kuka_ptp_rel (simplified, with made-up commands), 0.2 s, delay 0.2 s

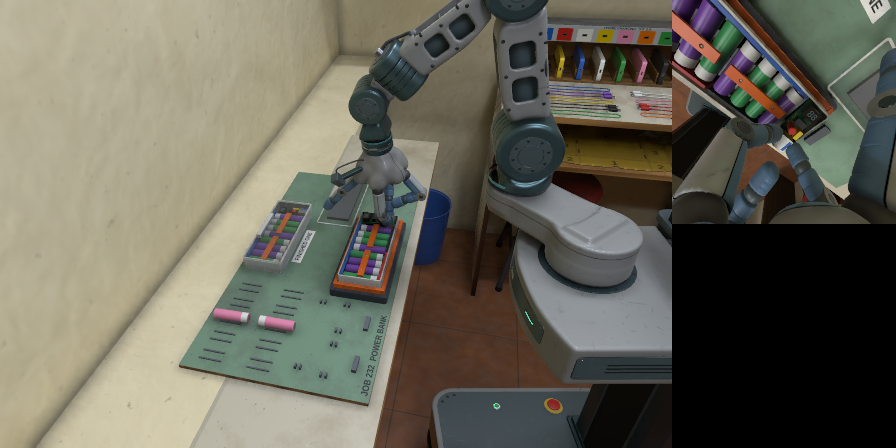R joints 55 -47 6 134 8 48 90, 390 -200 68, -14 -7 -99, -22 -97 10, 13, tips 0 -16 158, 126 0 136, 0 17 158, -20 0 125. Torso joints 562. Base. Camera 458 687 686, 4 -81 -59, -100 -2 -3

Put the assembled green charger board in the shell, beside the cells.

GRIP(33.0)
SET_thumb({thumb_x 0.0, thumb_y -6.3, thumb_z -1.1})
SET_middle({middle_x 0.0, middle_y 3.2, middle_z -0.2})
